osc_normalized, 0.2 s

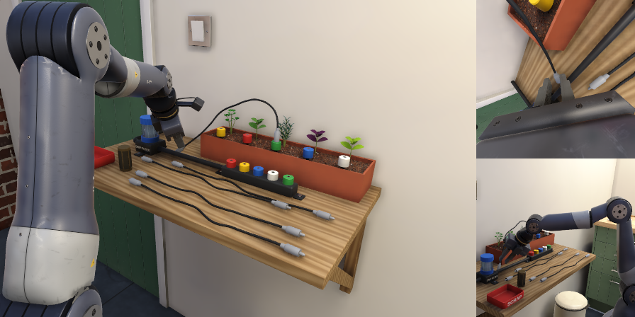R 580 261 906, 55 21 -81, -47 -73 -50, 20. Base. Camera -72 -377 1210, 77 52 -37, 57 -82 4

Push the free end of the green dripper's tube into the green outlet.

[0.006, 0.003, -0.005, 0.000, 0.000, 0.000, 0.65, 0.000, 0.000, 0.000]
